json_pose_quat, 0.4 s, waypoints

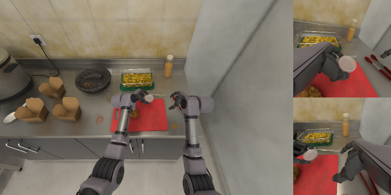R 670 -154 125, 11 56 -82, 96 -27 -5, 52, tips 15 1 124, 25 91 125, 5 44 74, -11 40 66, -27 38 59. L 722 -5 90, 3 -71 -71, -100 -4 0, 25, tips 15 -17 124, 23 -70 125, 5 -45 63, -12 -43 56, -28 -40 51. Base. Head 0 52. Camera 236 0 717, 62 0 -78, 0 -100 0
{"right": {"position": [0.670, -0.154, 0.125], "rotation": [0.200, -0.766, -0.569, -0.222], "gripper": 0.052, "thumb": [0.015, 0.001, 0.124], "index": [0.025, 0.091, 0.125], "middle": [0.005, 0.044, 0.074], "ring": [-0.011, 0.040, 0.066], "little": [-0.027, 0.038, 0.059]}, "left": {"position": [0.722, -0.005, 0.090], "rotation": [0.265, 0.668, -0.638, 0.276], "gripper": 0.025, "thumb": [0.015, -0.017, 0.124], "index": [0.023, -0.070, 0.125], "middle": [0.005, -0.045, 0.063], "ring": [-0.012, -0.043, 0.056], "little": [-0.028, -0.040, 0.051]}, "base": [0.000, 0.000, 0.000], "head": [0.000, 0.900]}

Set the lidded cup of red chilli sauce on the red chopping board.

{"right": {"position": [0.713, -0.103, 0.104], "rotation": [0.219, -0.725, -0.620, -0.203]}, "left": {"position": [0.725, -0.018, 0.044], "rotation": [0.270, 0.655, -0.652, 0.270], "gripper": 0.010, "thumb": [0.018, -0.035, 0.121], "index": [0.021, -0.053, 0.120], "ring": [-0.012, -0.042, 0.056], "little": [-0.027, -0.040, 0.051]}}
